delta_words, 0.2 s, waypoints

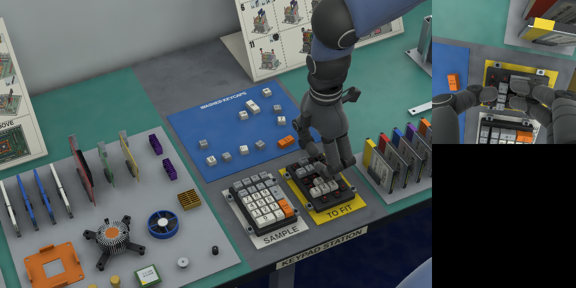R 171 1071 988, 0 100 0, 51 0 -86, 18, tips 0 -21 158, 15 19 160, -15 20 160. Camera 1964, -2 72 70, 100 3 0

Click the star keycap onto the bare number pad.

R right 5 up 1 near 10 tipnear 2 tipright 2t500500500i500500499m500500500
